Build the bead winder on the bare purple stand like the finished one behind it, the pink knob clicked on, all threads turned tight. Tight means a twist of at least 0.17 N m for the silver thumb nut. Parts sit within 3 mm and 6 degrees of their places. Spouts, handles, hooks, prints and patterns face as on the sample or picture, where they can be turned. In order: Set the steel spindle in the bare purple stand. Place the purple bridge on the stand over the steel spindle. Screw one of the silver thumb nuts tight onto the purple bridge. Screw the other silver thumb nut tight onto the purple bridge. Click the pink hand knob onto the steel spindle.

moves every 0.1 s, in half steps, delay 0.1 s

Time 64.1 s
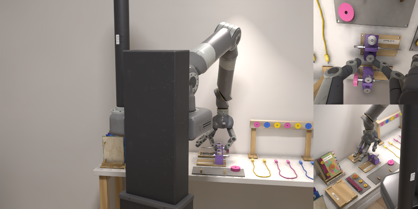C510 R582636710500600500401500516027t500475676i530625657m500525678r470624657e571496643

R460498450t500499500m500499500
R500498435
R533506442t500505498
R550506496t500505498
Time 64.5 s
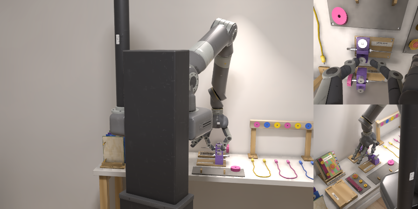C510 R578636702501600500401501516027t500472676i530625657m500522678r470624657e572490639

R540502550t500503500
R506504564t500501500m500496499
R467500550m500489498
R445500498m500494499
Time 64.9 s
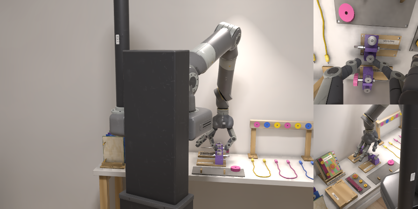C510 R582636710500600500401500516027t500475676i530625657m500525678r470624657e571496643

R461496447m500499500
R502498433
R536508444
R543508489499502506500t500503500
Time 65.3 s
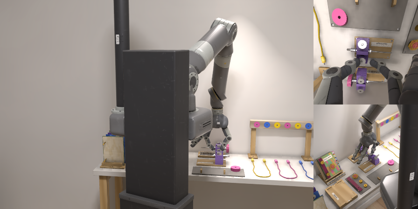C510 R578635701501600500401501516025t500474676i530625657m500522678r470624657e572490639

R512502522500502514500t500501500
R494504527502488512500m500495499
R492500515503464506500m500497499
R497498505504452501500
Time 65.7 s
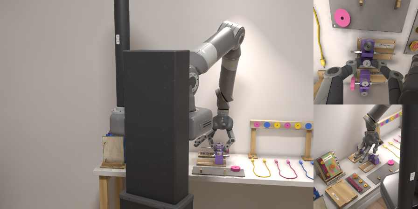C510 R580636705493600501401493509025t500475676i530625657m500524678r470624657e578495637

R500500500504454499500m500499500
R502500500504464499500t500505500m500496500
R500500500502478500500
Rm500495500
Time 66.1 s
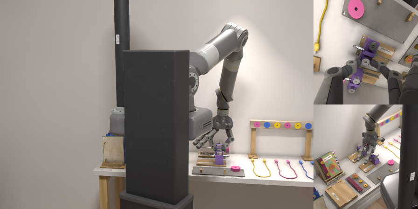C510 R580636705493600501403494477021t500477676i530625657m500521678r470624657e580496636

R500500500500498500500t500505498i500499501m500492497
R500500500500502500500t500516493i500495504m500474488r500495504
R500500500500508500500t500527487i500493506m500459477r500493506
R500500500498524500500t500531484i500493506m500455473r500493506
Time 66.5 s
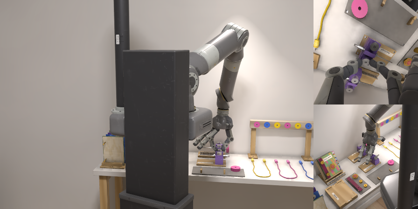C510 R580636705493600501403494477016t500479675i530622659m500519677r470622659e580496636

R500500500496544501500t500529485i500492506m500458475r500492506
R500506500496560501500t500524489i500492506m500464480r500492506e489498508
R502506500496570501500i500492506m500464479r500492506
R502506500494576501500t500519490i500492505m500463478r500492505
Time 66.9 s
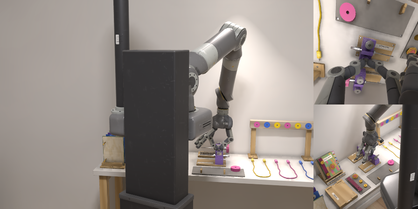C510 R580635705493600501402493519003t500488672i530612667m500514676r470612667e577494637

R500508500494580501500t500520490i500492505m500463477r500492505
R502508498494580501500t500521489m500462476
R501508494494580501500i500494504m500462476r500493504
R499510496494576501500
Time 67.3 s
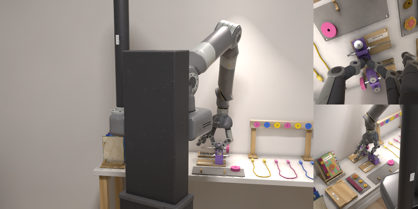C510 R580635706494600502424494565001t500488672i530605672m500512675r470604672e572492640

R499510496494570503500
R499510494496554503500t500522488i500499500r500497501
R499510494496528501500
Rr500497501
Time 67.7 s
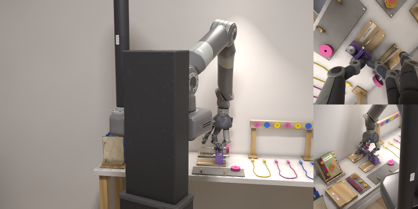C510 R580635706494600502459496591002t500487672i530601674m500513676r470598675e569491642

Ri500498501r500496502
Ri500496502
R497508496t500519490i500499500m500465479r500501500
Rt500508496i500511493m500481490r500514493
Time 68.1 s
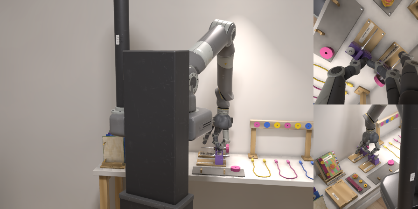C510 R580635706494600501459496591002t500487672i530598675m500512676r470595676e569491642

R497504494t500495502i500516490m500501500r500522487
Rt500490503i500516490m500508502r500520487
R499500496t500488504i500515489m500509503r500513491
R499498496t500487505i500512491m500510503r500510492
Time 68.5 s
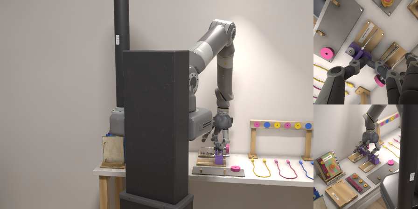C510 R580634705493600501460497592013t500482674i530616664m500518677r470618663e568491642

R500492500t500484503i500509493m500511501r500507494
R500486498500500500500t500476501m500515500
R504482487506486499500t500481500m500513500
R513480468516466499500t500492499
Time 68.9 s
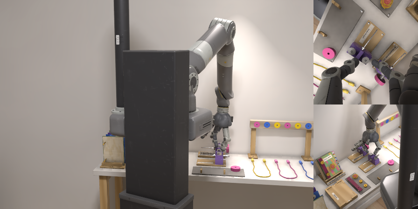C510 R580631703494600504453494588051t500459677i530625657m500534679r470624657e569488640

R521484452522452499500t500500499
R524494444524446496500
R521502442525446494500
R523504442525448492500
